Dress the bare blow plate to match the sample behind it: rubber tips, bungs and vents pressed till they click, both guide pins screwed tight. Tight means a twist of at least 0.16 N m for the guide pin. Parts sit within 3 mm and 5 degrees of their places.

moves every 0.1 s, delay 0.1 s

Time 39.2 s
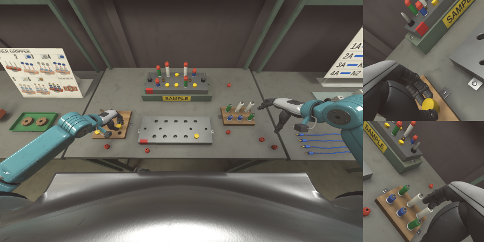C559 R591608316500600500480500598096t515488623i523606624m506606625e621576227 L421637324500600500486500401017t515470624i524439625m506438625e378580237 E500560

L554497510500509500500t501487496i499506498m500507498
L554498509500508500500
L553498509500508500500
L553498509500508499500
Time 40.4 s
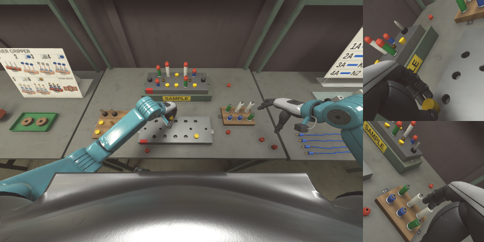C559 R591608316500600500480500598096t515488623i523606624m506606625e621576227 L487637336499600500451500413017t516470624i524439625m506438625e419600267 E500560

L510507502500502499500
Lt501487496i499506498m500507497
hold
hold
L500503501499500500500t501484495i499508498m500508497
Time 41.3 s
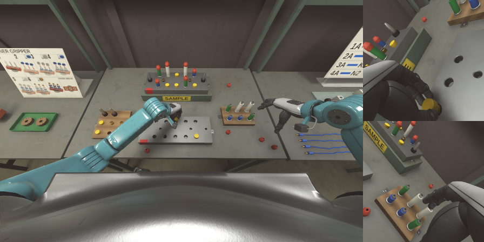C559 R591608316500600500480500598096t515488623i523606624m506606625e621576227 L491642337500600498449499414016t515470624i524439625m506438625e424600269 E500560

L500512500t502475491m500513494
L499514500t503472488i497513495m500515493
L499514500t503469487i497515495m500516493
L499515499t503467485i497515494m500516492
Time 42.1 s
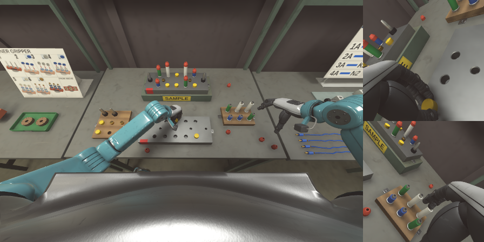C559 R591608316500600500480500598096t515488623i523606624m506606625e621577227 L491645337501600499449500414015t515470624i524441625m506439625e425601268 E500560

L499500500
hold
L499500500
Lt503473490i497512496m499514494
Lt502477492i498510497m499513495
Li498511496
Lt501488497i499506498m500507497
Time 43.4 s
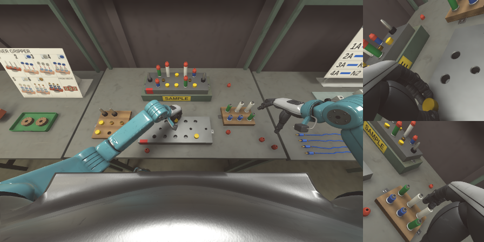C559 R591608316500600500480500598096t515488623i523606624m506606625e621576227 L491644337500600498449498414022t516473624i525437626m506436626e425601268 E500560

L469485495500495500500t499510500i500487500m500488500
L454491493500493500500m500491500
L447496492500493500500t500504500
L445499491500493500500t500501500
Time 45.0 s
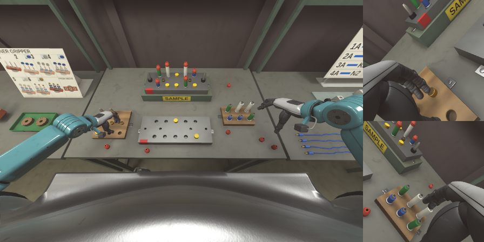C559 R591608316500600500480500598096t515488623i523606624m506606625e621577227 L408641324500600500488500401044t515482624i524424626m506424625e375576237 E500560

L448504492501493501500
L455506493501494501500
L467507495500495500500
L480505497
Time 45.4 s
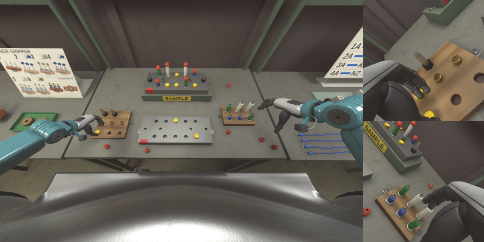C559 R591608316500600500480500598096t515488623i523606624m506606625e621577227 L387643321500600501497501400044t515482624i524424626m506424625e370565233 E500560

hold
L499501500500499501500
L500500500
L500500500
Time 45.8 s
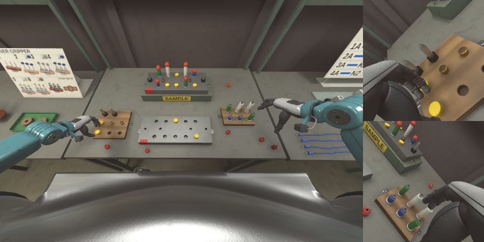C559 R591608316500600500480500598096t515488623i523606624m506606625e621577227 L384644321500600500499500400044t515482624i524424626m506424625e369564233 E500560

L500501500t500497500i499504500m500503500
L501507500t500492500i499509500m500509500
L501512500t500488500i500513500m500512500
L500512500t500489500i500511500m500512500
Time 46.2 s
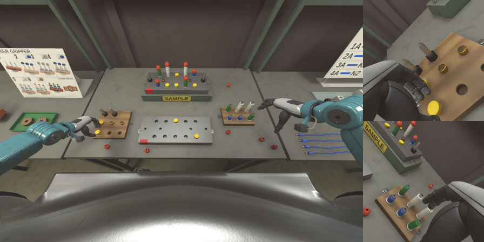C559 R591608316500600500480500598096t515488623i523606624m506606625e621577227 L384646321500600500499500400032t515477624i524430626m506430626e369565233 E500560

L500509500t500492500m500506500
L500505500t500497500m500504500
Lt500495498i499504498m500503498
Lt501487495i499508497m500507496
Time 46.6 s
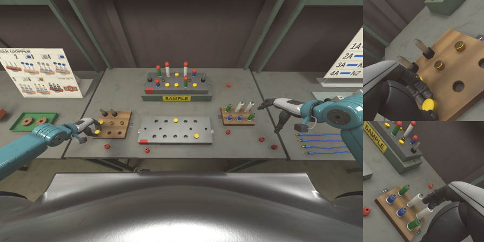C559 R591608316500600500480500598096t515488623i523606624m506606625e621577227 L384649321499600500499500400019t515471625i524438626m506437626e371568233 E500560

Lt502480493i499510496m500509495
Li499509497
Lm499509496
Lm499509497
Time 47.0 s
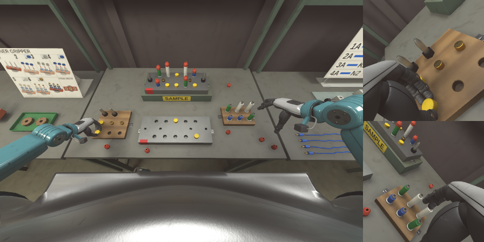C559 R591608316500600500480500598096t515488623i523606624m506606625e621577227 L384649321499600500499500400016t515470624i524440625m507438625e371568233 E500560

hold
L500498500
L500495500
L501486500500501499500
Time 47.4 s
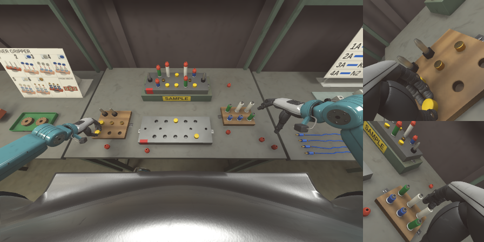C559 R591608316500600500480500598096t515488623i523606624m506606625e621577227 L384649321499600500499500400016t515470624i524440625m506438625e371568233 E500560

L506478500500502500500
L522476499500504500500
L539479497500506500500
L550485496499507500500
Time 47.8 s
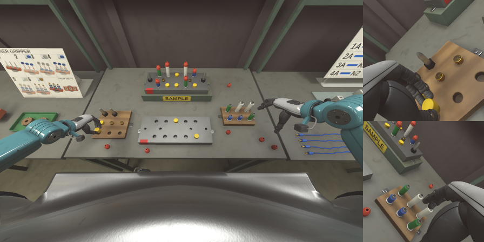C559 R591608316500600500480500598096t515488623i523606624m506606625e621577227 L390640320500600500495500400016t515470624i524440625m506438625e369563233 E500560

L554491496499507500500
L555495496500508500500
L555496496500508499500
L555497496500508499500
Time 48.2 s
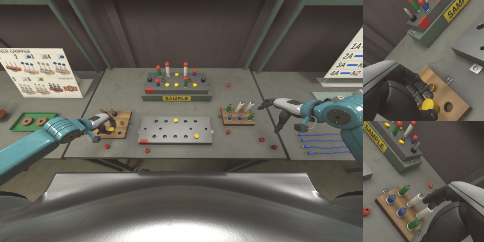C559 R591608316500600500480500598096t515488623i523606624m506606625e621577227 L413636318499600500484500401016t515470624i524440625m506438625e372570233 E500560

L555498497500508499500
L555499496500508500500
L555499496500507500500
L555498496500507499500
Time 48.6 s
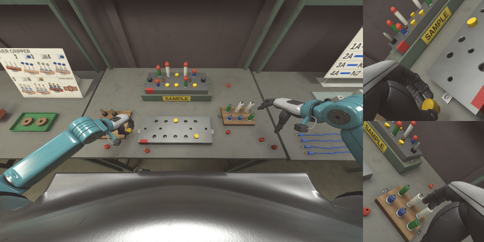C559 R591608316500600500480500598096t515488623i523606624m506606625e621576227 L436636317500600500473500404016t515470624i524440625m506438625e381583237 E500560

L555498496500508499500
L555499496500508500500
L555499496500507500500
L555500496500507500500
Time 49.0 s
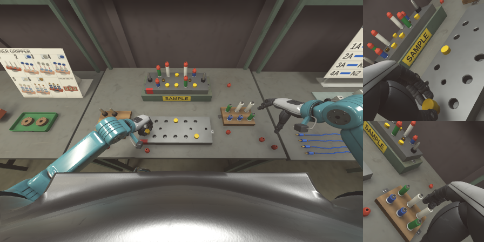C559 R591608316500600500480500598096t515488623i523606624m506606625e621576227 L459635315500600500463500407016t515470624i524440625m506438625e394595243 E500560

L555501496500508500500
L553503496500508500500
L549505497500507499500
L537508497500505499500
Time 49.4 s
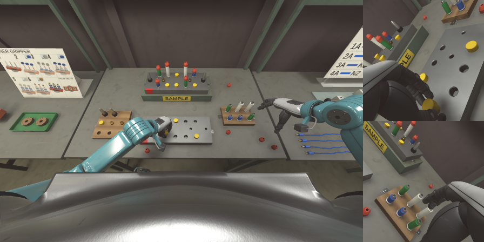C559 R591608316500600500480500598096t515488623i523606624m506606625e621576227 L482636313500600500453500412016t515470624i524440625m506438625e411603250 E500560

L524510498500504500500
L511507499
L503503500
hold
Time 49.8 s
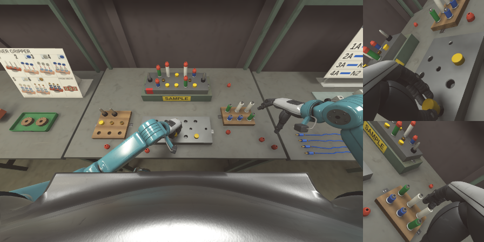C559 R591608316500600500480500598096t515488623i523606624m506606625e621576227 L491639313500600500449500414016t515470624i524440625m506438625e419605252 E500560

hold
hold
L500503500t504472489i497514495m499514493
L501507501t504469487i497515495m499516493
L501509501t504468486i497517494m499517492
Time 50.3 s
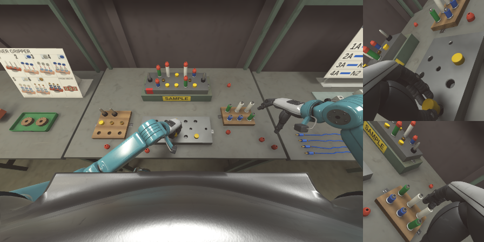C559 R591608316500600500480500598096t515488623i523606624m506606625e621577227 L491640313500600500449500414016t515469624i524440625m506438625e419605252 E500560

L500509500t503474490i497513495m500514494
L500510500t502478492i497511496m501513494
L499512500t502476491i497511496
L499514500500500500500t503473489i497513495m500515493
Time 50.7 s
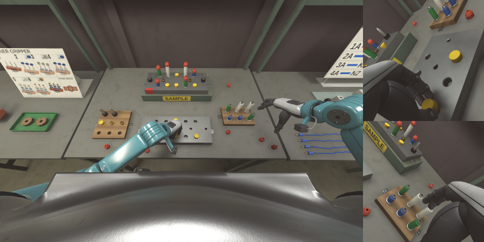C559 R591608316500600500480500598096t515488623i523606624m506606625e621577227 L491643313500600500449500414015t516469624i524441625m506438625e419606252 E500560

L499515499t503470487i496515494m499516492
L498515499t503468486i496516493
L498515500m498516493
L498508500i497515494
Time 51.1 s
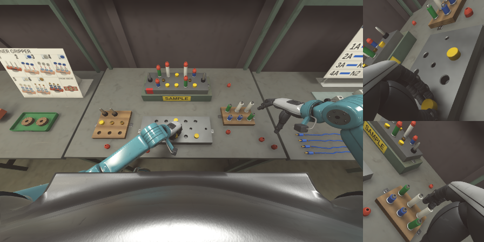C559 R591608316500600500480500598096t515488623i523606624m506606625e621577227 L491646314501600501449501414015t515470624i524442625m507439624e419606251 E500560

L498504500e498499503
L498502500
L498500500
hold
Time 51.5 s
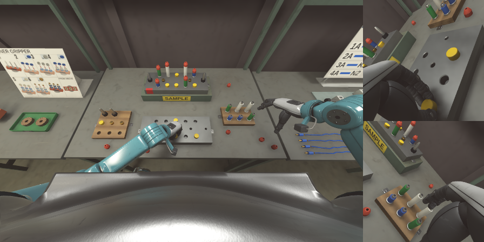C559 R591608316500600500480500598096t515488623i523606624m506606625e621577227 L491645313501600501449501414014t515470623i524442625m504439625e418605251 E500560

hold
Lt503476491i498512495m501513494
Lt501491498i499504499m501504499
L499501501t500501500i500499500m500499500
L499500501i499499500m499499500
L498492500t500501500i500498500m499498500
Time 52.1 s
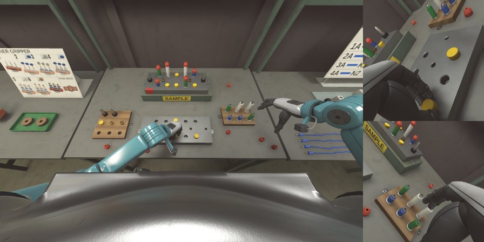C559 R591608316500600500480500598096t515488623i523606624m506606625e621576227 L491645313500600500449501414018t515471624i524440625m505437625e418605251 E500560

L495483501t500502500i500498500m499498500
L479482505500502500500t500505500i500494500m500495500
L461488508500504500500t500510500i500488500m501489500
L449494511500505500500t500509500i500488500m502490500
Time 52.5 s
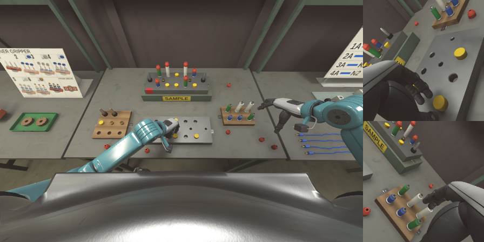C559 R591608316500600500480500598096t515488623i523606624m506606625e621576227 L485639314500600500448500415026t515475624i524434625m504433625e415604252 E500560

L446499511500505500500
L445501512500505500500
L445502512499505500500
L445502512499505500500
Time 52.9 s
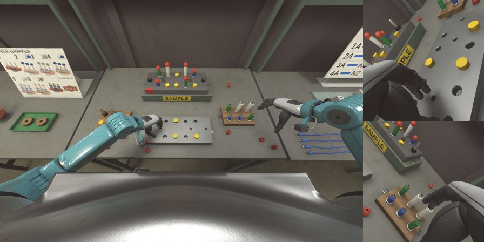C559 R591608316500600500480500598096t515488623i523606624m506606625e621577227 L462639319500600500441500419043t515482624i524425625m506425625e396595251 E500560

L445502512500505500500
L446503511500505500500
L446503511500505500500t500500501
L445502511500505500500
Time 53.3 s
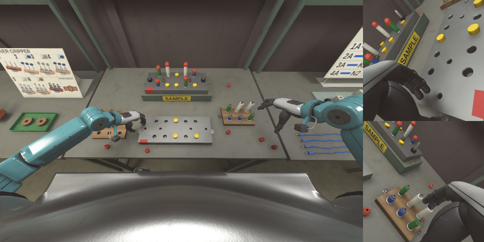C559 R591608316500600500480500598096t515488623i523606624m506606625e621577227 L440640324500600500435500424043t515482624i524424625m506424625e381581250 E500560

L445502512500505500500
L446503512500505500500
L446503511500505500500
L445503511500505500500
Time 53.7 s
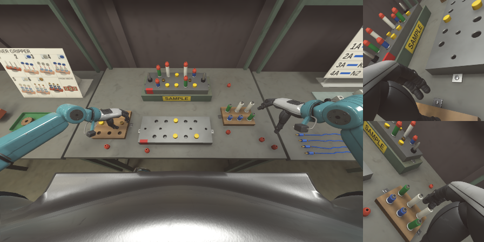C559 R591608316500600500480500598096t515488623i523606624m506606625e621577227 L416641329500600500430500429043t515482625i524424625m506424625e374571250 E500560

L446503511500505500500
L448504511500505500500
L451506510500505501500
L461506509500504501500
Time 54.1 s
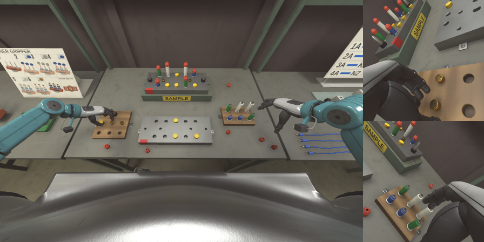C559 R591608316500600500480500598096t515488623i523606624m506606625e621577227 L394642334501600500425501434043t515482625i524424625m506424625e374570253 E500560

L474506506500503501500
L487504503
hold
hold
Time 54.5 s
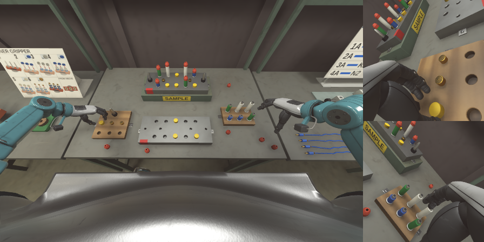C559 R591608316500600500480500598096t515488623i523606624m506606625e621577227 L384644336500600500423500437043t515482625i524424625m506424625e377572258 E500560

hold
L499507499t500493500i500505500m500505500
L499513499t500488500i500511500m500511500
L500513500t500487500i500512500m500512500
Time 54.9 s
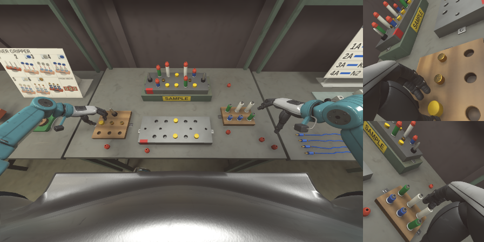C559 R591608316500600500480500598096t515488623i523606624m506606625e621577227 L384646336500600500423500437037t515479625i524427625m506427625e378573258 E500560

L500509500t500498499i499503500m500502500
L500505500t501493498i499503499m500503499
Lt501486495i499506498m500506497
Lt502479493i499510497m500510496
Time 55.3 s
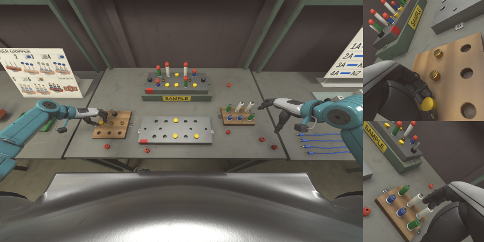C559 R591608316500600500480500598096t515488623i523606624m506606625e621577227 L384649336500600500423500436020t515469624i524435625m506435625e379575259 E500560

Lt502482494
Lm500509497
hold
hold
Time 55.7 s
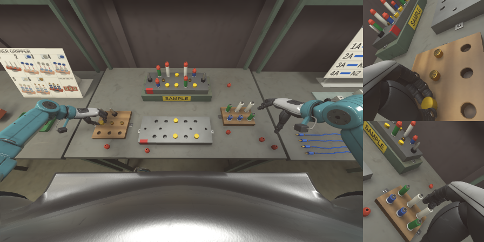C559 R591608316500600500480500598096t515488623i523606624m506606625e621577227 L384649336500600500423500436017t515468623i524436625m506436625e379575259 E500560

hold
L500498500
L501494500
L502485500
L506478499500499500500
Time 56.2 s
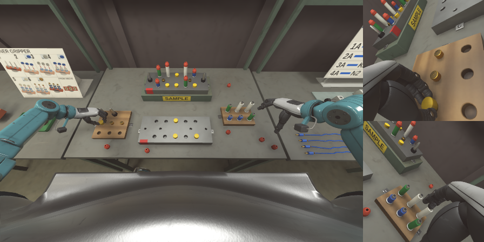C559 R591608316500600500480500598096t515488623i523606624m506606625e621577227 L384648336500600500423500437017t515468623i524436625m506436625e379574259 E500560

L521477495500497500500
L537480490500495500500
L549485487499494499500
L553490487500495499500
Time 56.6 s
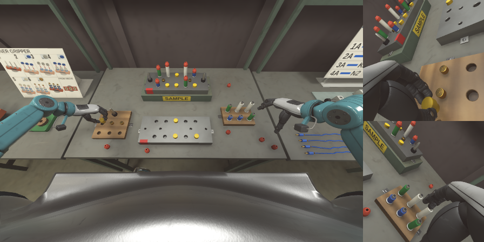C559 R591608316500600500480500598096t515488623i523606624m506606625e621577227 L392639334499600500425499433017t516468623i524436625m506436625e374569252 E500560

L555494487500495499500e495493494
L555496487500494499500
L554497487500494499500
L554498487500495499500
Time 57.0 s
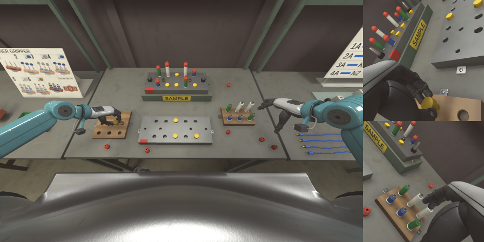C559 R591608316500600500480500598096t515488623i523606624m506606625e621576227 L415636328499600500431499428017t516468623i524436625m506436625e371566249 E500560

L554499487500495499500
L554499487500494499500
L553498487500494500500
L553498487500494500500
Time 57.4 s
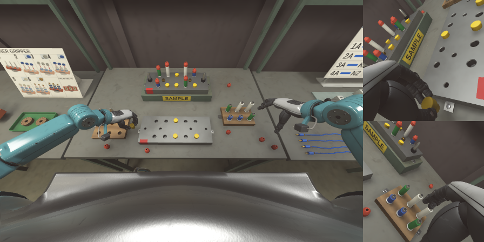C559 R591608316500600500480500598096t515488623i523606624m506606625e621576227 L438636322500600500437500423017t516468623i524436625m506436625e376575250 E500560

L553500487500494500500
L553501488500494500500
L552503488500495500500
L548505489500495500500
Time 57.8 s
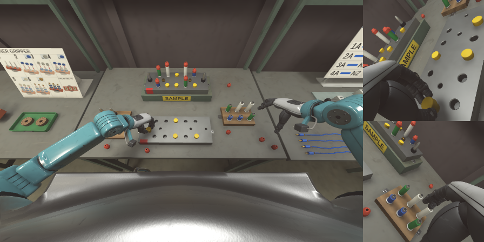C559 R591608316500600500480500598096t515488623i523606624m506606625e621576227 L460635317500600500444500417017t516468623i524436625m506436625e390589252 E500560

L536508491500496500500
L523510494
L511508497500499500500
hold
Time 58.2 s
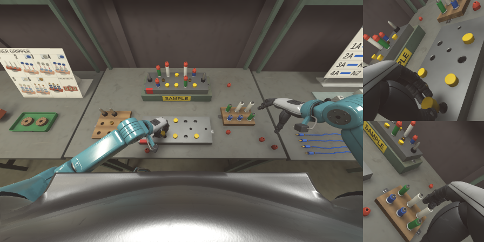C559 R591608316500600500480500598096t515488623i523606624m506606625e621576227 L476638313500600500449500414017t516468623i524436625m506436625e403599252 E500560

hold
hold
L500503499499500501500t503474490i498513496m499513494
L500507499t503471488i497515495m499515493
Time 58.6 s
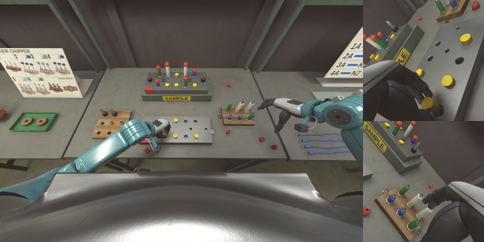C559 R591608316500600500480500598096t515488623i523606624m506606625e621576227 L477639313500600500449500414017t516467623i524436625m506436625e404600252 E500560

L500509500499500501500t503470487i497516495m499516493
L500509500i497516494
L500510500
L499512499
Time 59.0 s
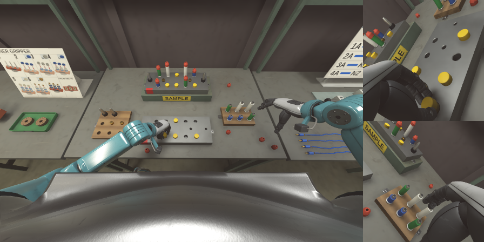C559 R591608316500600500480500598096t515488623i523606624m506606625e621576227 L477643313499600499449498414015t516467623i523437625m505436625e405600251 E500560

L499514499
L499514499
L499515499
Lt504469486i498515495
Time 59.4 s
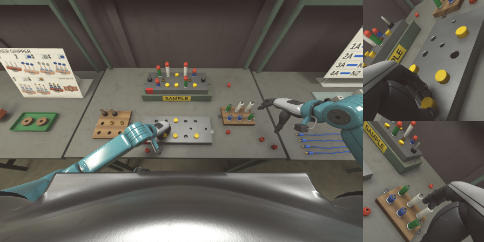C559 R591608316500600500480500598096t515488623i523606624m506606625e621577227 L477646313499600499449499414015t515467624i523437624m505437624e405600251 E500560

L499508499
L499504499
L499501499
L499500499
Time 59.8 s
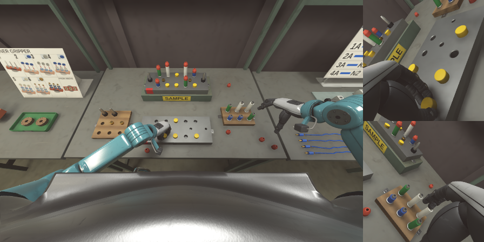C559 R591608316500600500480500598096t515488623i523606624m506606625e621576227 L477645313499600499449499414016t515468624i523437625m505437624e405600251 E500560

L499500500
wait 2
Lt501484495i499508498m500508497
L500501500t499500500i500501500m500501500
Lt500501500i500499500m500499500
L499500499t500501500i500498500m500498500
L499493499t500501500i500498500m500498500
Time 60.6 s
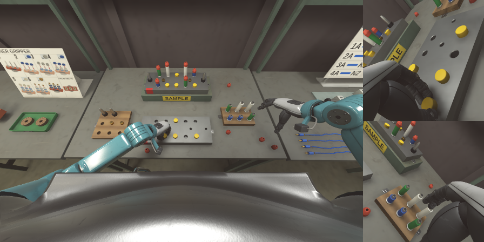C559 R591608316500600500480500598096t515488623i523606624m506606625e621576227 L477645313498600499449498414019t515470624i524436625m505436625e405600251 E500560

L497485501t500502500i500498500m500498500
L483483506500497500500t500509500i499492500m500491500
L467487512500494500500t500509500i500492500m501493500
L456494516500493500500i500495500
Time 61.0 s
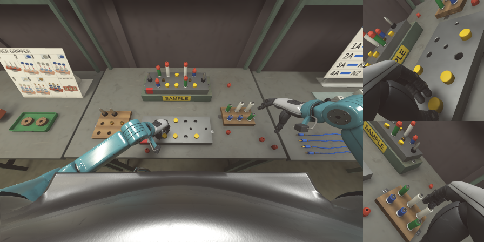C559 R591608316500600500480500598096t515488623i523606624m506606625e621576227 L474641314498600499451498413026t515473624i524431625m505431625e403599251 E500560

L452498517500493500500t500503500
L451501517501492500500
L451503517501492499500
L451504518500493499500
